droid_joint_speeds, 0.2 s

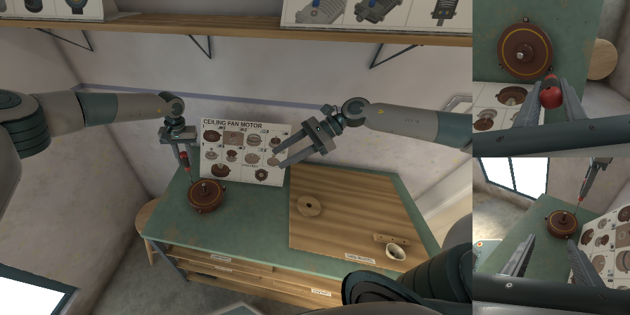R joints 86 80 -96 113 -48 51 -66, 511 -297 1150, 13 77 -62, 99 -17 0, 60. L joints 97 10 -113 73 -77 71 46, 692 23 1047, 0 0 -100, 23 97 0, 33. Torso joints 860. Base. Camera 134 -26 1588, 68 -21 -70, -29 -96 0

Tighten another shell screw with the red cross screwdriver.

[0.00, 0.00, 0.00, 0.00, 0.00, 0.00, 0.01, 0.53, 0.09, -0.04, -0.17, 0.01, 0.16, -0.12, 2.01, 0.82, 0.000, 0.000, 0.000, 0.00]
